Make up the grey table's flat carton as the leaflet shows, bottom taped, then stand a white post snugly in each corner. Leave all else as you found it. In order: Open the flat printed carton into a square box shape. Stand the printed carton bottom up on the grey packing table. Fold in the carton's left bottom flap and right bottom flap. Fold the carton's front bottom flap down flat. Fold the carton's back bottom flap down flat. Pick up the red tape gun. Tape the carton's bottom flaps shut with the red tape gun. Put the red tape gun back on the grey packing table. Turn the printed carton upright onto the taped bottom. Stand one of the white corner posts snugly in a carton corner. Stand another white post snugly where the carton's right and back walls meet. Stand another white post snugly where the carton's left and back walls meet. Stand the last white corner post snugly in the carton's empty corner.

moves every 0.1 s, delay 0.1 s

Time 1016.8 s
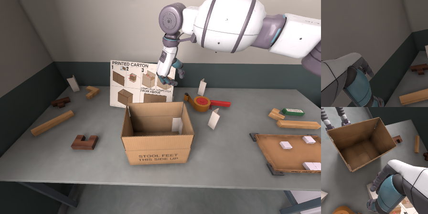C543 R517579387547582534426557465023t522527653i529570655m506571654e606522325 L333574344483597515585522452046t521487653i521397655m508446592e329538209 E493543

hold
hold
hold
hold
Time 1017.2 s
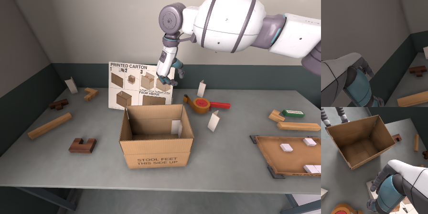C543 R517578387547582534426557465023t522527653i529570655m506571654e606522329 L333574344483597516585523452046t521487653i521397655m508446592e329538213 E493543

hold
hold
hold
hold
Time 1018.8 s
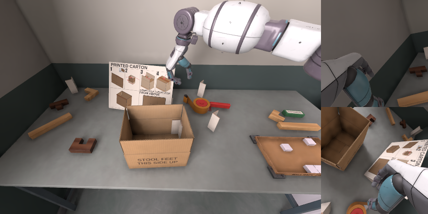C543 R529583399551586503415551510036t521530653i529586655m506586654e609525327 L333574344483597516585523452046t521487653i521397655m508446592e329538212 E493543

R515503515500519503500e504501498
R515502516500519503500
R515502516501518503500
R515502515501518502500
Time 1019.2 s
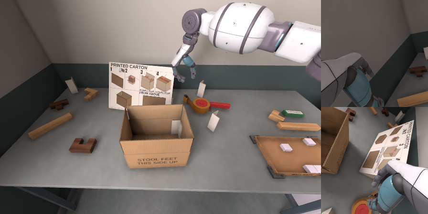C543 R535585405546588489418547533036t521530653i529586655m506586654e611526326 L333574344483597516585523452046t521487653i521397655m508446592e329538212 E493543

R515500515501519502500
R515499515502519503500
R516500515502519503500
R516500515502519502500e505498497
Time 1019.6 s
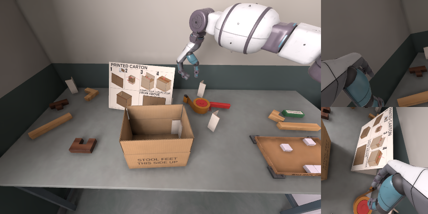C543 R541585411539590478429544555036t521530653i529586655m506586654e613527325 L333574344483597516585523452046t521487653i521397655m508446592e329538212 E493543

R515500515502518502500e504498498
R515499514502518502500e504498498
R515499514502519502500e505499496
R516498515502519502500e503498498
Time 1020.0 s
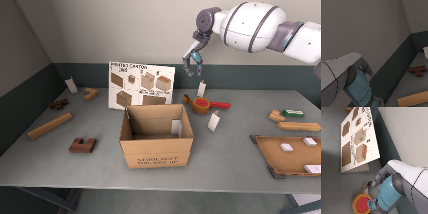C543 R547585417529591471446541573036t521530653i529586655m506586654e615526324 L333574344483597516585523452046t521487653i521397655m508446592e329538212 E493543

R516501514502519502500e504499497
R516501514503519502500
R515499514503519501500
R515502513503519501500
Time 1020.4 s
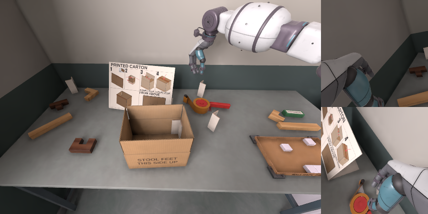C543 R553585423517593467467537587036t521530653i529586655m506586654e616526323 L333574344483597516585523452046t521487653i521397655m508446592e329538212 E493543

R515503514503518501500
R516503514503518501500
R516507514503519501500
R516509514503519501500e500500501
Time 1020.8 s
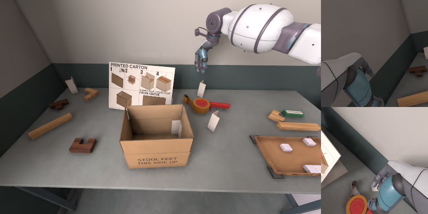C543 R559586429507594467491534594036t521530653i529586655m506586654e617527323 L333574344483597516585523452046t521487653i521397655m508446592e329538212 E493543

R515512513503519500500
R514514513503519500500
R515516513503519500500
R515520513503518500500
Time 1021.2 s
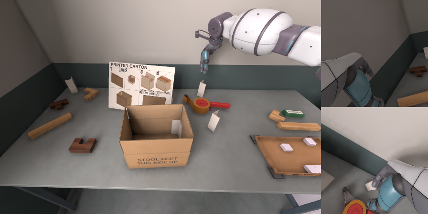C543 R565591434497595470518530594036t521530653i529586655m506586654e616528323 L333574344483597516585523452046t521487653i521397655m508446592e329538212 E493543

R515522513503518499500
R515524513503519499500
R515524513503519499500e492506505
R515525513503519499500
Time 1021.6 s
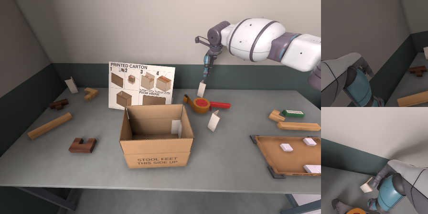C543 R572600440490596475543527586036t521530653i529586655m506586654e614531325 L333574344483597516585523452046t521487653i521397655m508446592e329538212 E493543

R514524513504519499500
R514524512503518499500
R509515508502511499500
hold
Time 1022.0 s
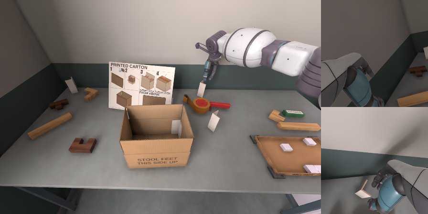C543 R577610446485597482564523573036t521530653i529586655m506586654e610536327 L333574344483597516585523452046t521487653i521397655m508446592e329538212 E493543

hold
hold
hold
hold
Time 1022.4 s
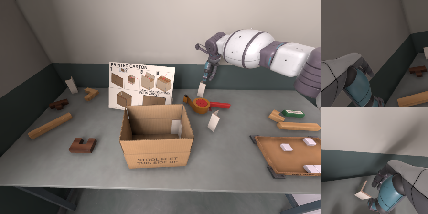C543 R577611446485597483565522573036t521530653i529586655m506586654e609536328 L333574344483597516585523452046t521487653i521397655m508446592e329538213 E493543

R500510501
R499519501
R499526500
R499526500e497509501
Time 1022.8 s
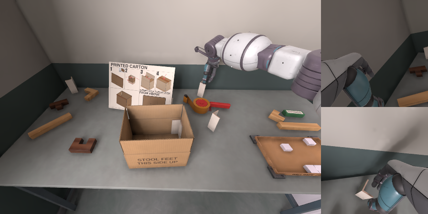C543 R577616446485597483565523573036t521530653i529586655m506586654e609538328 L333574344483597516585523452046t521487653i521397655m508446592e329538212 E493543

R500523502
R500519504
R500515505
R500511506
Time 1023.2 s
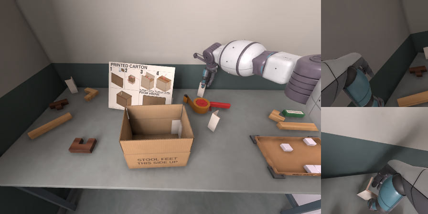C543 R577625447485597483565523573036t521530653i529586655m506586654e606542329 L333574344483597516585523452046t521487653i521397655m508446592e329538212 E493543

R501505505
hold
hold
hold
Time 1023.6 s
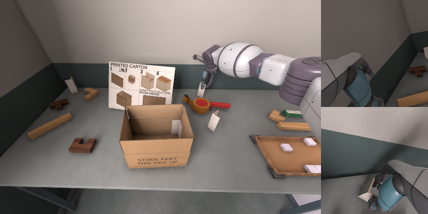C543 R577627448485597483565523573036t521530653i529586655m506586654e604544330 L333574344483597516585523452046t521487653i521397655m508446592e329538212 E493543

Rt500504500i501496500m499496501
Ri502492498m500492497
Ri502492498m500492497
Ri501492498m500492497
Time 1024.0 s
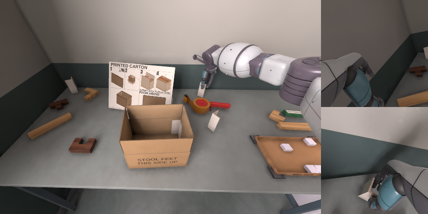C543 R577627448485597483565522573027t521533653i531580653m506580653e604544330 L333574344483597516585523452046t521487653i521397655m508446592e329538212 E493543

Ri500492498m500493497
Ri499492497m500493496
Ri499493497m501493496
Ri499493497m501493496
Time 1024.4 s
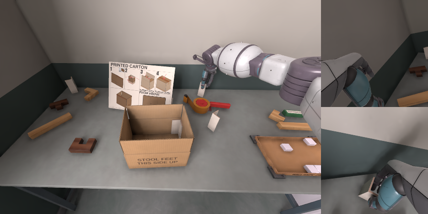C543 R577627448485597483565522573016t522534653i531570650m506571648e604544330 L333574344483597516585523452046t521487653i521397655m508446592e329538212 E493543

Ri499493497m501493496
Ri500493497m500493496
Ri500493496m500494495
Ri500493496m500494495
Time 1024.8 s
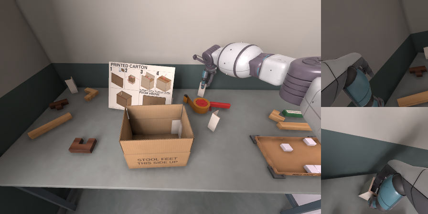C543 R577627448485597483565522573007t521534653i530561647m507562643e604544330 L333574344483597516585523452046t521487653i521397655m508446592e329538212 E493543

Ri499493496m500494496
Ri499493496m500495497
Rt500499501i499494496m501495498
Rt501499501i500494496m501495498
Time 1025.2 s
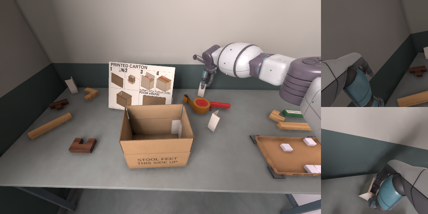C543 R577627448485597483565522573001t521532654i529553641m507555638e604544330 L333574344483597516585523452046t521487653i521397655m508446592e329538212 E493543

R500498500m501495497
R500490500t501500501m501495496
R500479500m501495495
R500463500t501503500m500496496
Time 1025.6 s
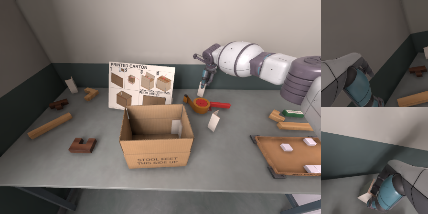C543 R577624448485597483565522573001t522529655i529550640m508550635e604544329 L333574344483597516585523452046t521487653i521397655m508446592e329538212 E493543

R500451499m500498498e506475498
R500444499e505470497
R500444500
R499445500
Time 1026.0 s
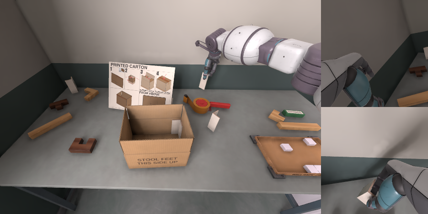C543 R577604448485598484565522573000t523529655i529550640m508548633e607535329 L333574344483597516585523452046t521487653i521397655m508446592e329538212 E493543

R500446500
R499446499e498475499
R499449497500499500500e500474497
R496454493500496500500
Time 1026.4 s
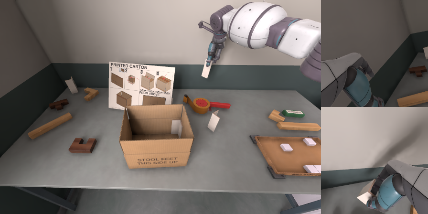C543 R577582448485597483565522573000t523529655i529550640m508548633e607525328 L333574344483597516585523452046t521487653i521397655m508446592e329538212 E493543

R494461490499494500500
R491470485499491500500
R488478481500489500500
R486486476500486500500
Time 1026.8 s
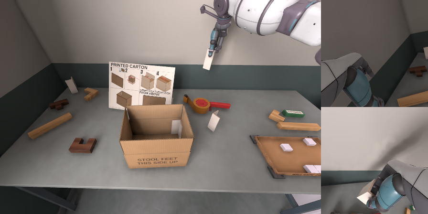C543 R574567443487598482557522579000t523529655i529550640m508548633e610517326 L333574344483597516585523452046t521487653i521397655m508446592e329538212 E493543

R483491472499484500500e523496484
R482497468499482500500e524497484
R481499467499481501500e523500485
R480501467499481501500e521503486
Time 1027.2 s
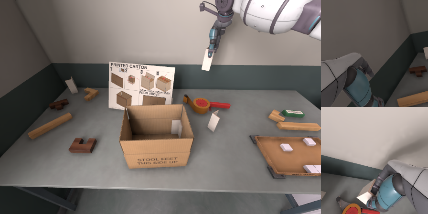C543 R567563431493598480537521590000t523529655i529550640m508548633e619515319 L333574344483597516585523452046t521487653i521397655m508446592e329538212 E493543

R480501467499481501500e519503487
R480502466499481501500e518504487
R480502466499481501500e517505487
R479500466499481501500e515503488
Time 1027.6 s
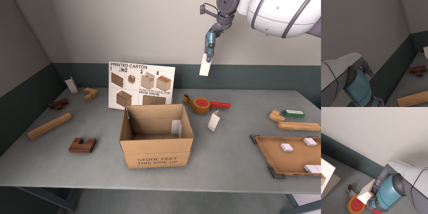C543 R559563417498598478511522597000t523529655i529550640m508548633e628516313 L333573344483597516585522452046t521487653i521397655m508446592e329538212 E493543

R480501466499480501500e513501489
R480502466499480500500e512504490
R479500467499481500500e511503491
R480502466499481501500e509504492
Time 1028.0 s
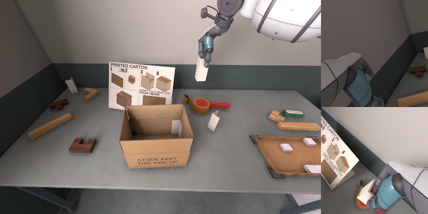C543 R551563403505598479483522596000t523529655i529550640m508548633e634517309 L333574344483597516585523452046t521487653i521397655m508446592e329538212 E493543

R480500466499481501500
R479500466499481501500
R480502466499481500500
R480501466499481500500
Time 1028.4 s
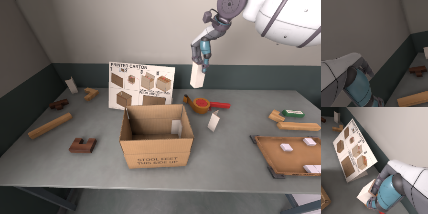C543 R543564389510598481458522588000t523529655i529550640m508548633e637519305 L333574344483597516585523452046t521487653i521397655m508446592e329538212 E493543

R479501466499481501500e504500496
R479501466499480501500
R480500466499481500500
R480501466499481500500
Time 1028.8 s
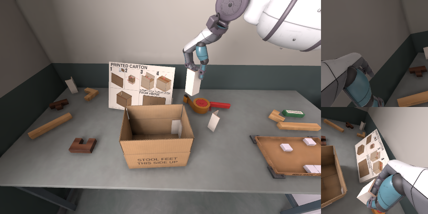C543 R535564374515598484435522573000t523529655i529550640m508548633e639519304 L333574344483597516585523452046t521487653i521397655m508446592e329538212 E493543

R480501466499481501500
R480502466498481501500
R481501468498482500500e497498503
R487500480499488500500e498497502
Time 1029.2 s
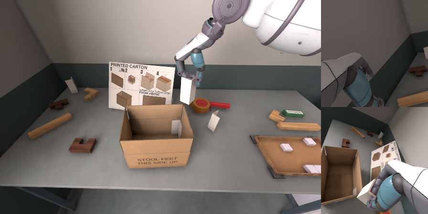C543 R527564360519597488418522552000t523529655i529550640m508548633e639521304 L333574344483597516585523452046t521487653i521397655m508446592e329538212 E493543

R495500493
hold
hold
hold
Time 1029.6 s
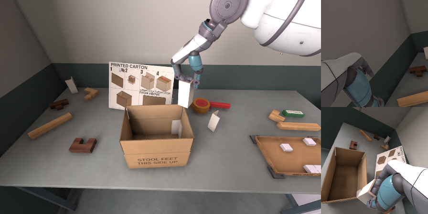C543 R525564357520597490414523546000t523529655i529550640m508548633e639520304 L333574344483597516585523452046t521487653i521397655m508446592e329538212 E493543

hold
R491500486500492500500
R483500472500485500500
R480500465500481500500
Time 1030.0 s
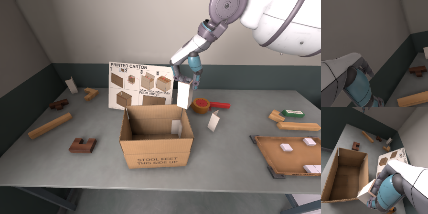C543 R522564353520597491411522540000t523529655i529550640m508548633e638520305 L333574344483597516585523452046t521487653i521397655m508446592e329538212 E493543

R480500465500481500500
R480500465499481500500e492498508
R480501465499481500500e488497510
R480501465499481500500e487498511
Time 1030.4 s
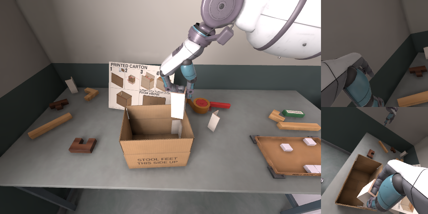C543 R514564339522597497404522515000t523529655i529550640m508548633e636520308 L333574344483597516585523452046t521487653i521397655m508446592e329538212 E493543

R482500467499482500500
R489501480499488500500
hold
R500500500
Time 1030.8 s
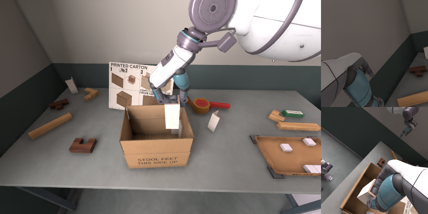C543 R508564329523597502403523494000t523529655i529550640m508548633e631520312 L333574344483597516585523452046t521487653i521397655m508446592e329538213 E493543

hold
R501503500
R502521499500499501500
R503541498500498502500e509520495
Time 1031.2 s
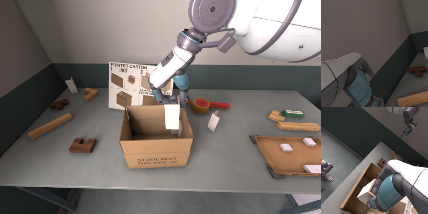C543 R508566329522597501403522494000t523529655i529550640m508548633e631521312 L333574344483597516585523452046t521487653i521397655m508446592e329538212 E493543

R505552498500497502500e508525495
R505553499500496502500e508525495
R505552498500497502500e508525494
R505552497500498502500e508525493
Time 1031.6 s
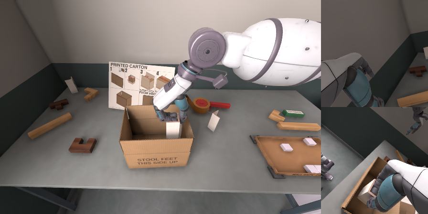C543 R510587328520598502403520489000t523529655i529550640m508548633e634530310 L333574344483597516585523452046t521487653i521397655m508446592e329538212 E493543

R506552496500498501500e508524493
R506552496e506523494
R506549497e504521495
R505544497e504519495
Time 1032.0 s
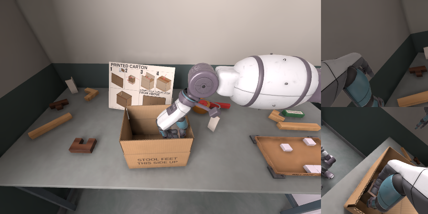C543 R512609326519598502403519487000t523529655i529550640m508548633e637540308 L333574344483597516585523452046t521487653i521397655m508446592e329538212 E493543

R504536497e503516496
R503526498
R502519499
R501514499
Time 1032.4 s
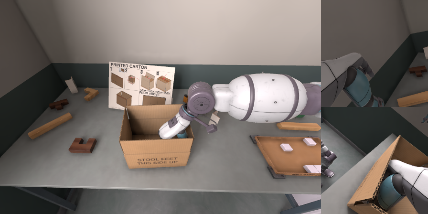C543 R514623325519598502403519487000t523529655i529550640m508548633e638548306 L333574344483597516585523452046t521487653i521397655m508446592e329538212 E493543

R500508499
hold
Rt500505498m499505504
R500501500m499505505
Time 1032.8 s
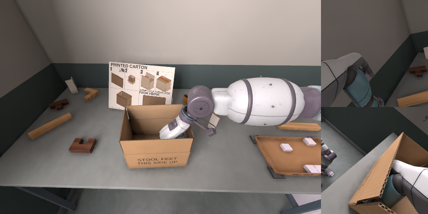C543 R514625325519598502403519487000t523528655i529549639m508548633e638549306 L333574344483597516585523452046t521487653i521397655m508446592e329538212 E493543

Rt500496499i499503503m500506505
Rt500491500i499506504m501506505
Rt501488500m501506504
Rt499489500i499507504m500506505
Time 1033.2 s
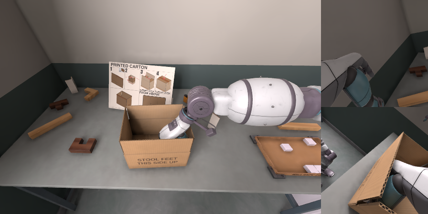C543 R514625325519598502403519487011t522523654i529552642m507556640e638549306 L333574344483597516585523452046t521487653i521397655m508446592e329538212 E493543

Rt499491500i500504503m500506504
Rt498491499m500504503
Rt499493500i500501502m499503503
Rt500497500
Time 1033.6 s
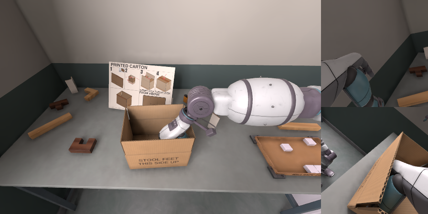C543 R514625325519598502403519487028t521512654i528557645m508563645e638549306 L333574344483597516585523452046t521487653i521397655m508446592e329538212 E493543

Rt501504501i500501502m499501502
Rt502509501i500502502m499501502
Rt501511500i501503502m500502502
Rt500510499i501503502m500502502
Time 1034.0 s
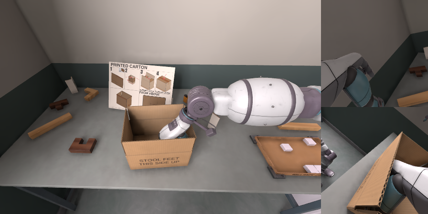C543 R514625325519598502403519487026t522516655i528559648m506565648e638549306 L333574344483597516585523452046t521487653i521397655m508446592e329538212 E493543

Rt500507499m500502502
R500498500t500505499i501502501m500502502
R500488501i500502502m500502502
R499477501t500502500m500502502
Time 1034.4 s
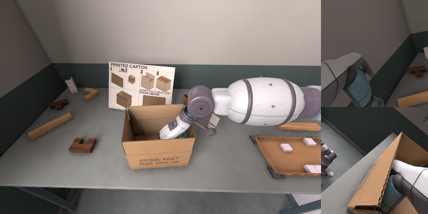C543 R514625325519598502403519487020t522525653i530562650m506567650e638549306 L333574344483597516585523452046t521487653i521397655m508446592e329538212 E493543

R498474502500501499500i500501501m500502502
R497477502499503497500i500503501m500502502e494486507
R494487503496506493500i500503502m500502502e487487515
R491495504495510490500i500502501
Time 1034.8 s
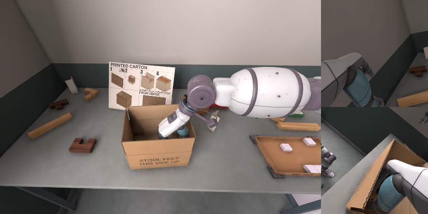C543 R513615326521598501403521490021t522526654i529565652m506570653e637545307 L333574344483597516585523452046t521487653i521397655m508446592e329538213 E493543

R489502503494512488500t500501500i500501501
R489502504494512487500i500502501
R489504503494512486500
R489504503494512486500i500502501
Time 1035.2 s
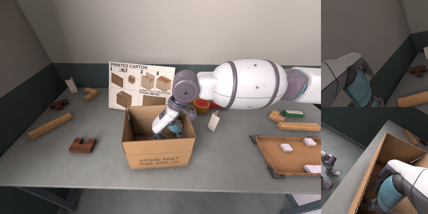C543 R510615327537592487407538503022t522527654i529568653m506571654e627542316 L333574344483597516585523452046t521487653i521397655m508446592e329538212 E493543

R489505502494511487500
R491508502495510489500
R494517501496507492500e482503511
R498526500498504496500e489508506
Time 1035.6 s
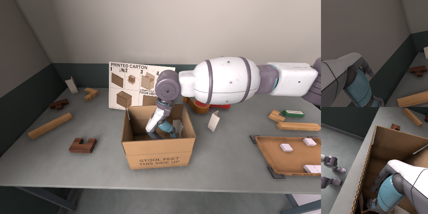C543 R506617327549583473417554513023t522527654i529569654m506571654e614541325 L333574344483597516585523452046t521487653i521397655m508446592e329538212 E493543

R500532499e495514502
R502535498e497516500
R503532498
R505529498
